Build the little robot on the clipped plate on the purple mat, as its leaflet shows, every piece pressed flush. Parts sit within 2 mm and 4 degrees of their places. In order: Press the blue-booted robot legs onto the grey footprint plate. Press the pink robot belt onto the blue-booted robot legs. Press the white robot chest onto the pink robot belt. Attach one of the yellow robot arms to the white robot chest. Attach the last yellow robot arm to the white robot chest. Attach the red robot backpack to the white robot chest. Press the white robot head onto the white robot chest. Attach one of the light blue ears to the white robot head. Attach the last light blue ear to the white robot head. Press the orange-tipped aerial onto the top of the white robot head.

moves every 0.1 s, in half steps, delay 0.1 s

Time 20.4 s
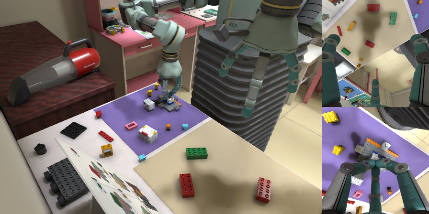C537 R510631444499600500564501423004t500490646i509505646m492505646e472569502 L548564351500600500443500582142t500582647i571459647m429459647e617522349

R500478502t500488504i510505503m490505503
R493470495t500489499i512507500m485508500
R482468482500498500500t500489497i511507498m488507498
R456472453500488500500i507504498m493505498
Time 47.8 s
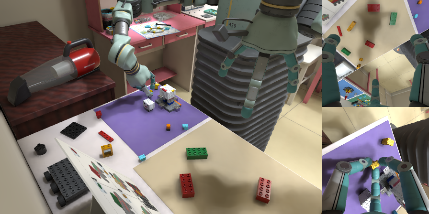C537 R491636456537585538591474469017t500484647i514508647m486508647e471561501 L548564351500600500443500582142t500582647i571459647m429459647e617522349

R502498502t500503499i496498498m504498498
hold
Rt500503499i497498499m504496498
hold
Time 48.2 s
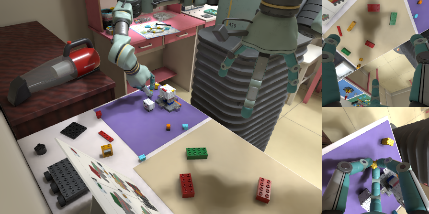C537 R491636456537585538591474469012t500485646i510506645m488508646e471561501 L548564351500600500443500582142t500582647i571459647m429459647e617522349

hold
hold
hold
R500478500
R500458498498494500500
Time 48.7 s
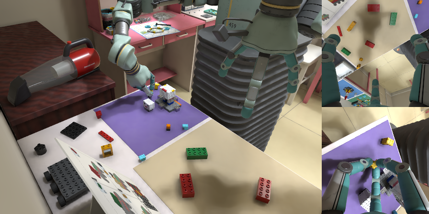C537 R491635456537585538591474469011t500485647i509505645m488508647e471561501 L548564351500600500443500582142t500582647i571459647m429459647e617522349

R505434491490470503500m501496498
R513424488483444506500m501496499
R522424481479424511500
R526432481481418510500
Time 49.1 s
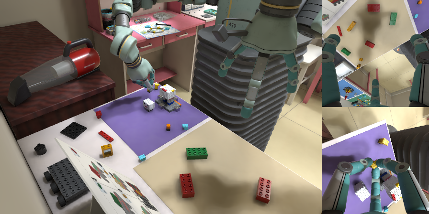C537 R491625454527588539596475490011t500485647i509505645m487508647e471550499 L548564351500600500443500582142t500582647i571459647m429459647e617522349

R531444478487414510500t500504498m503496498
R535450477491412509500t500503498
R541456473497412508500
R547462470503412510500t500503499
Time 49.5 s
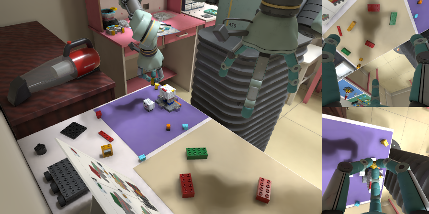C537 R495616451504592539592481535011t500485646i509505645m487508647e474541493 L548564351500600500443500582142t500582647i571459647m429459647e617522349

R551470469509414509500
R555476469515414510500
R556484467521416509500
R558492466525420509500
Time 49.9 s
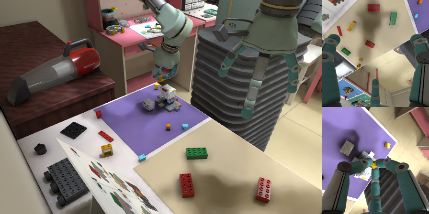C537 R503611445479590538562483576011t500485647i509505645m487507647e483531479 L548564351500600500443500582142t500582647i571459647m429459647e617522349

R560504466523436507500
R560512466517456506500
R545520474508478503500
R528522484
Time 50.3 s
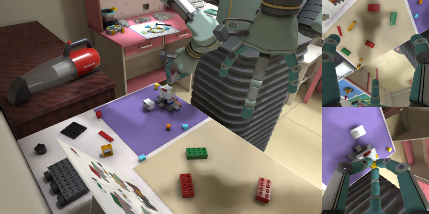C537 R513611439458583537528473592011t500485647i509505645m487507647e497526462 L548564351500600500443500582142t500582647i571459647m429459647e617522349

R512516497500498500500
hold
hold
hold
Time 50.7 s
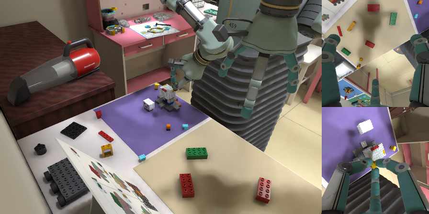C537 R517614437456582536524472593011t500485647i509505645m487507647e500529458 L548564351500600500443500582142t500582647i571459647m429459647e617522349

hold
R498500502
R498504502
R496506502
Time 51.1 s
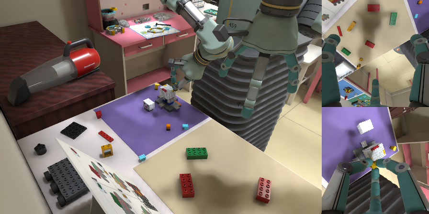C537 R517614437456582536524472593011t500485647i509505645m487507647e500529458 L548564351500600500443500582142t500582647i571459647m429459647e617522349

R498506502
R500506502
R502506504
hold
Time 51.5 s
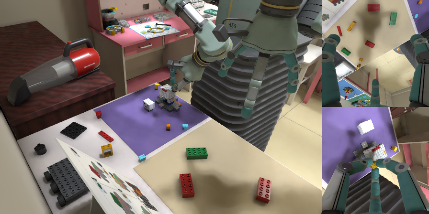C537 R516616437456582536524472593011t500485647i509505645m487507647e500530458 L548564351500600500443500582142t500582647i571459647m429459647e617522349

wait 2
R500498502
hold
R500502502
R500508502
R501514504
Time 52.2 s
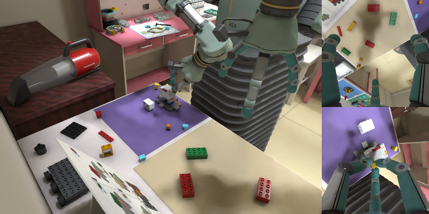C537 R516616437456582536524472593011t500485647i509505645m487507647e500530458 L548564351500600500443500582142t500582647i571459647m429459647e617522349

R501518504
R501516504
R500514502
hold
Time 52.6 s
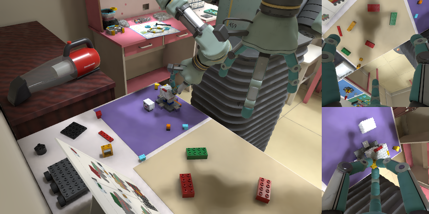C537 R516619437456582536524472593011t500485647i509505645m487507647e500533457 L548564351500600500443500582142t500582647i571459647m429459647e617522349

R501506504
hold
hold
hold
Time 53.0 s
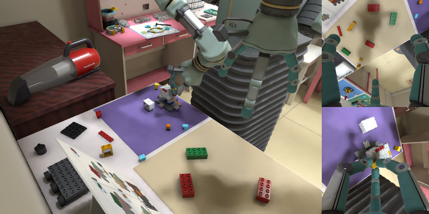C537 R516620437456582536524472593011t500485647i509505645m487508647e500533457 L548564351500600500443500582142t500582647i571459647m429459647e617522349

R501508504t500504498i498499499m503496498e494516501
R499514504m504496498
R499522504
R499524504t500505498i496497498m506495497
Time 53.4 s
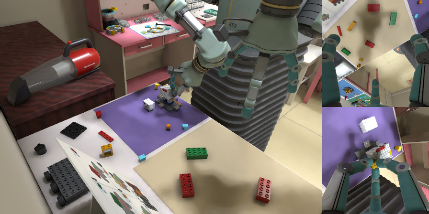C537 R516621437456582536524472593011t500486646i510505645m487508647e499535457 L548564351500600500443500582142t500582647i571459647m429459647e617522349

R499526506i495497498m507495496
R497528506
hold
hold
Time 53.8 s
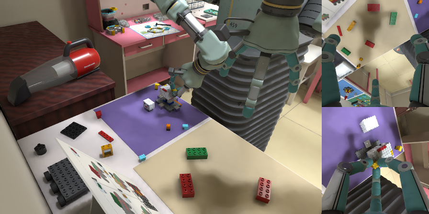C537 R517622436455581537525472593012t500486646i513507644m490509646e500536456 L549564351500600500443500582142t500582647i571459647m429459647e616522349

hold
R497508506i492496499
R499496504t500501499i496498501m501496499
R500490502t500496500i502501502m495499500
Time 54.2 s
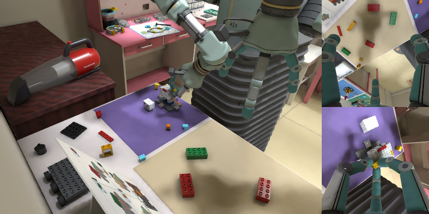C537 R517622436455581537525472593012t500486646i512507644m490509646e500536456 L549564351500600500443500582142t500582647i571459647m429459647e616522349

R502486502t500493500i507504502m492502501
R508472499t500493501i508505502m492502501
R510458501499496494500
R494452519503480475500t500498500
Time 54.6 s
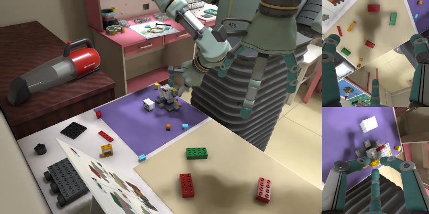C537 R517619436456582536524472593025t500479647i518510647m482510647e500534456 L548564351500600500443500582142t500582647i571459647m429459647e616522349

R473458544506460455500
R459472558506444439500
R455488560503436431500
R459500556499430432500
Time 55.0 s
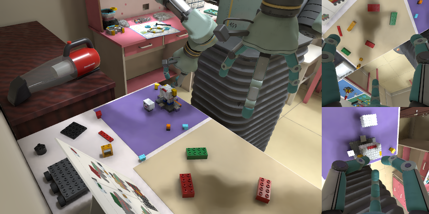C537 R513613442471591531493466594028t500478646i519511647m481511647e491528468 L548564351500600500443500582142t500582647i571459647m429459647e617522349

R460506551493428432500
R462508549488426435500
R462510551482426438500
R460512551476426441500
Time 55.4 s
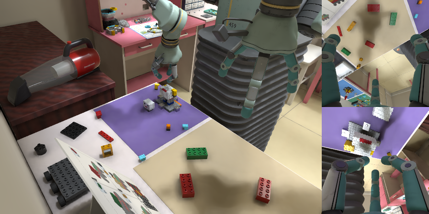C537 R507614450499598521443482580028t500478646i519511647m481511647e476531492 L548564351500600500443500582142t500582647i571459647m429459647e617522349

R460516553473426443500
R462518551467426444500
R464522551461426446500
R464524551455428447500
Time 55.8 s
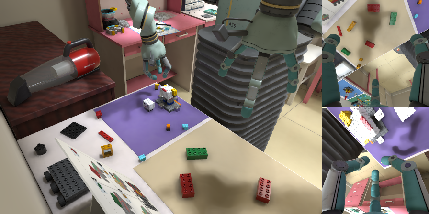C537 R501617459527596511414519547028t500478646i519511647m481511647e469538515 L548564351500600500443500582142t500582647i571459647m429459647e617522349

R464530553454432451500
R471538554459448463500
R476546551471464477500
R491544537485482490500
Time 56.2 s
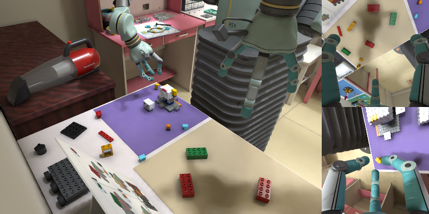C537 R495623467551586502414550506028t500478646i519511647m481511647e468549532 L548564351500600500443500582142t500582647i571459647m429459647e617522349

R501534522
R505518509
R504506503500500500500
hold
